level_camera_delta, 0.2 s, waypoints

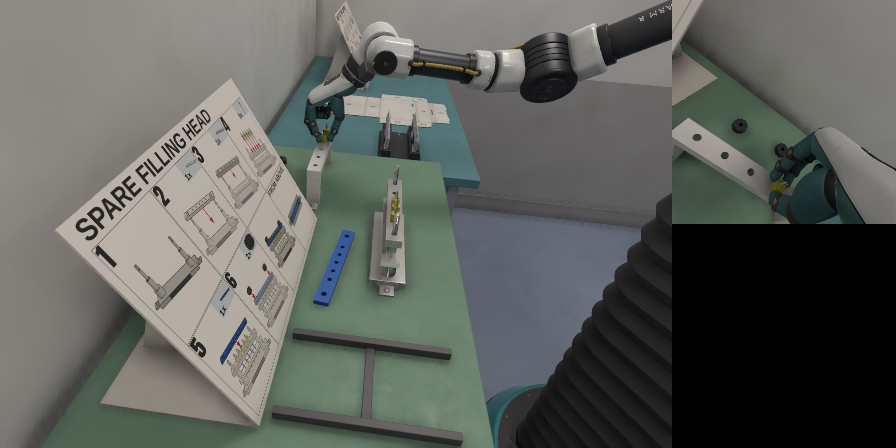R -7 373 850, 0 100 0, -99 0 13, 9, tips 15 32 124, 24 55 126, 6 57 126, -10 40 66, -21 39 59. Base. Camera 470, 3 59 81, 100 -6 0

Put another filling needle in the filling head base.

R500500500500500500491t501512498i499498499m500494498r500500498l500500498 B500500500
